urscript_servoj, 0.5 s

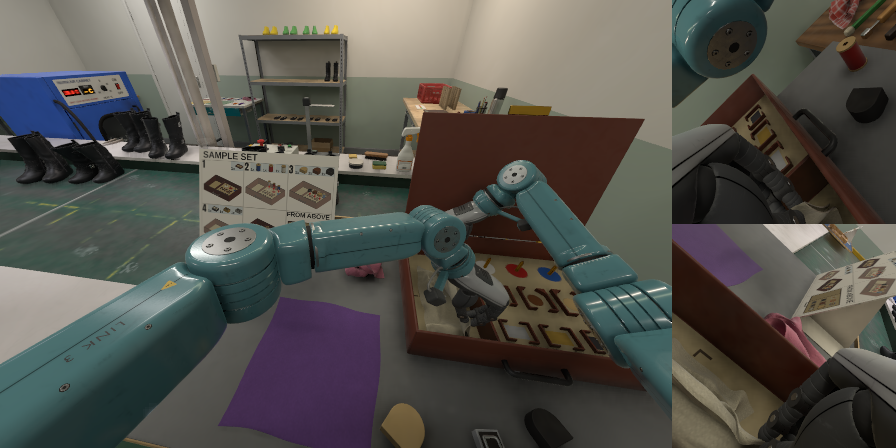R joints 70 32 -31 57 78 -95 -65, 594 -285 81, -1 -3 -100, 23 97 -3, 0, tips 15 35 124, 23 46 124, 4 47 125. L joints 90 -18 -89 60 97 -54 -26, 397 -255 82, 0 -3 -100, 16 99 -3, 0, tips 15 -42 122, 20 -55 125, 4 -54 124. Torso joints 291. Base. Head 0 37. Camera 161 0 489, 80 0 -60, 0 -100 0
servoj([1.2140, 0.5522, -0.5368, 0.9926, 1.3543, -1.6496, -1.1371]) # right
rq_move(255) # right
set_thumb([0.015, 0.035, 0.124]) # right
set_index([0.023, 0.046, 0.124]) # right
set_middle([0.004, 0.047, 0.125]) # right
servoj([1.5680, -0.3195, -1.5454, 1.0457, 1.6999, -0.9380, -0.4617]) # left
rq_move(255) # left
set_thumb([0.015, -0.042, 0.122]) # left
set_index([0.020, -0.055, 0.125]) # left
set_middle([0.004, -0.054, 0.124]) # left
set_torso([0.291])
set_base([0.000, 0.000, 0.0000])
set_head([0.0015, 0.6486])

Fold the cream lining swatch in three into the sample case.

servoj([1.1810, 0.5421, -0.5082, 0.9934, 1.3842, -1.6188, -1.1518]) # right
set_thumb([0.017, 0.050, 0.119]) # right
set_index([0.020, 0.037, 0.121]) # right
set_middle([0.005, 0.043, 0.123]) # right
servoj([1.5825, -0.3190, -1.5692, 1.0501, 1.6879, -0.9733, -0.4410]) # left
rq_move(254) # left
set_thumb([0.017, -0.050, 0.119]) # left
set_index([0.020, -0.048, 0.122]) # left
set_middle([0.004, -0.052, 0.124]) # left
set_head([0.0029, 0.6482])
